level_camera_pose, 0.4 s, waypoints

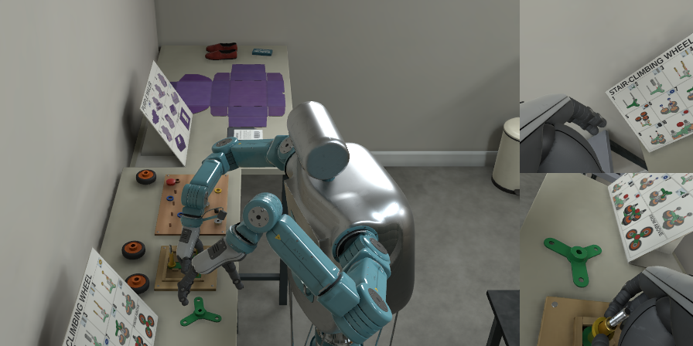R -184 1403 1494, 22 98 1, -52 13 -84, 10, tips 18 29 106, 18 63 108, 6 44 66. L -95 1015 1016, 0 100 0, 96 0 29, 96, tips 15 12 123, 21 -106 124, 4 -106 125. Base. Camera 1437, 0 58 82, 100 0 0
R454851624522598501448513416010t500500500i500500500m500500500 L476754504500600500596500529096t500500500i500500500m500500500 B500500500

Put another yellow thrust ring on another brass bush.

R454858624522598501448513416007t500501498i500496499m500500499
